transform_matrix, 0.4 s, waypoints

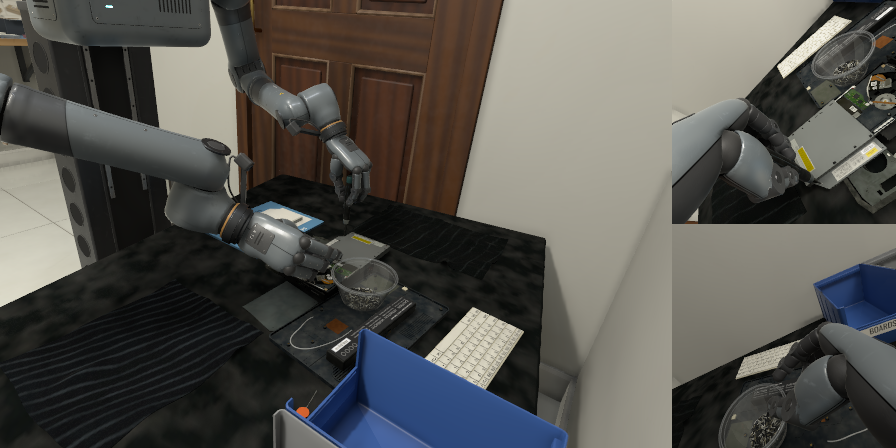R 552 -1 627, 30 81 -50, 94 -35 1, 8, tips 17 29 123, 25 63 125, 6 44 75, -13 40 66. L 420 252 613, 1 4 -100, -100 2 -1, 8, tips 16 -34 123, 25 -58 124, 6 -59 124, -14 -43 56. Base. Camera 883 -468 960, -50 74 -44, 81 59 7
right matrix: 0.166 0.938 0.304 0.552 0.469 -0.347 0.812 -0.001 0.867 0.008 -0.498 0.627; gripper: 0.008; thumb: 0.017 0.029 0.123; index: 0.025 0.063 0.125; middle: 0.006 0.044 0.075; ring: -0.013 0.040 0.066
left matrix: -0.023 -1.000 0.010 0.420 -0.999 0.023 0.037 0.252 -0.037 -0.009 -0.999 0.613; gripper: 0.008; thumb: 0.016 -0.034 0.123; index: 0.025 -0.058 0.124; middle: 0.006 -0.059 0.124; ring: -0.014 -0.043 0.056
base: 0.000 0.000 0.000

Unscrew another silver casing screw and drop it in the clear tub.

right thumb: 0.016 0.030 0.124; index: 0.025 0.064 0.125; middle: 0.006 0.044 0.074
left matrix: 0.583 -0.812 -0.021 0.421 -0.811 -0.583 0.050 0.251 -0.052 -0.012 -0.999 0.611; gripper: 0.000; thumb: 0.022 -0.069 0.106; index: 0.023 -0.039 0.115; middle: 0.006 -0.040 0.113; ring: -0.013 -0.042 0.057
